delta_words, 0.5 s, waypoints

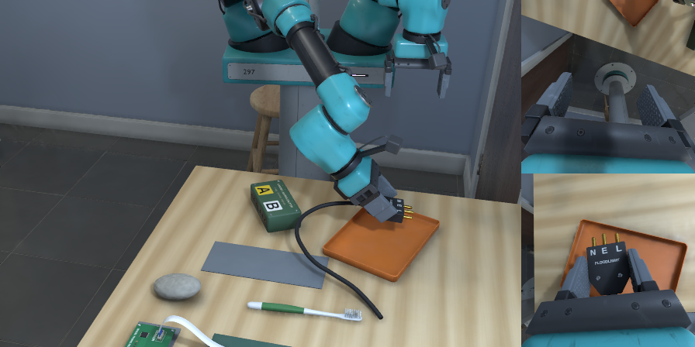R 235 657 1009, 70 70 -13, -18 0 -98, 53. L 302 492 1170, 0 100 0, -100 0 9, 94. Camera 733, 0 51 86, 100 0 0

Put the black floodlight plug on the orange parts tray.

R right 1 down 12 tipaway 0 close 10 L right 0
